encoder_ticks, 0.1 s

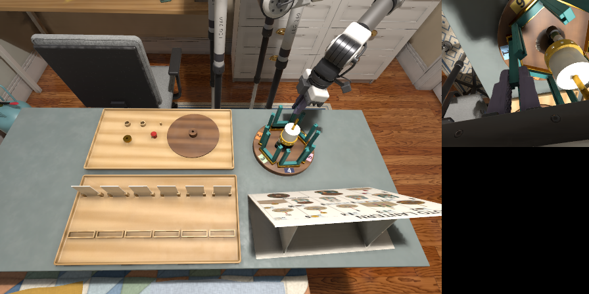R joints -88 103 95 140 76 68 -133, 532 53 941, -1 -21 -98, 100 -9 0, 11. Torso joints 679. Base. Camera 984 -285 1509, -50 9 -86, 14 99 2
1046,3222,3127,3643,2917,2825,533,11,679,0,0,2048

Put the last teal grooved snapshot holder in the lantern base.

1050,3217,3145,3643,2935,2817,531,0,679,0,0,2048
